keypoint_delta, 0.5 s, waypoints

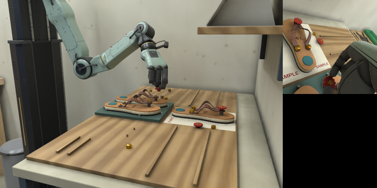R 70 234 995, 1 100 -1, 28 -2 -96, 13, tips 22 34 129, 23 77 131, 8 54 76, -13 51 67. Base. Camera 343, 0 25 97, 100 0 0

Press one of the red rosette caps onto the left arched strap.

R490505530500500490495501516t500505498i501494498m500500500r500500500 B500500500
